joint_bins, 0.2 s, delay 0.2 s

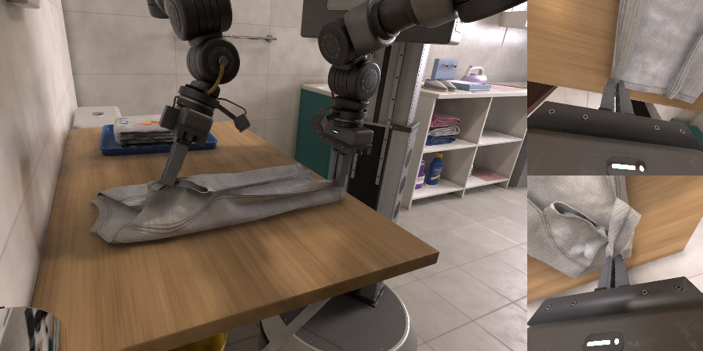R joints 74 15 -94 81 -74 -39 7, 612 -141 91, 41 -11 -90, 54 83 14, 3. L joints 77 2 -116 115 -70 -23 -9, 326 52 50, 0 -1 -100, -50 -87 1, 5. Torso joints 826. Base. Camera 968 289 318, -77 -51 -37, -57 82 5

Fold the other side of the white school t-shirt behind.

126 136 127 136 128 127 142 3 126 125 128 126 128 127 129 16 128 128 128 128
